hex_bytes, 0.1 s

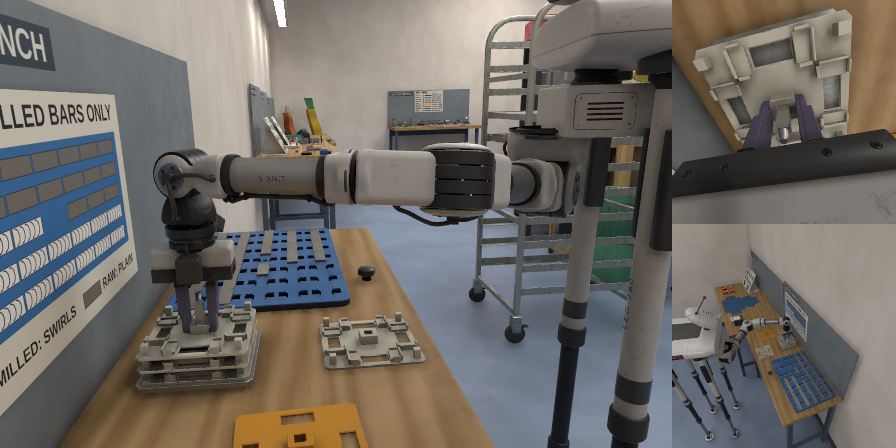R -211 312 664, 0 100 0, 100 0 8, 27. Base. Camera 377, -1 24 97, 100 3 0

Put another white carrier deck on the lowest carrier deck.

8008008008008008009D6800800800
